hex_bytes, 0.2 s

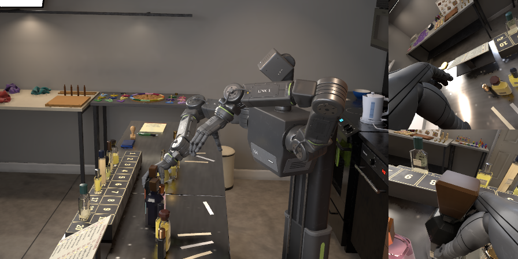R -150 787 1855, -9 86 -49, -98 0 18, 58, tips 13 6 106, 19 76 106, 4 77 105, -11 72 102, -24 72 92. L 50 503 1491, 0 100 0, 92 0 38, 81, tips 13 10 103, 18 -89 104, 3 -89 105, -11 -90 102, -24 -88 86. Base. Camera 1810, 1 28 96, 100 -2 0

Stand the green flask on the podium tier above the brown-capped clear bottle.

86980074B800800800768800800800800800800800800800800800800800800800800800800800800800000800800800800800800800800800800800800800800800800800800
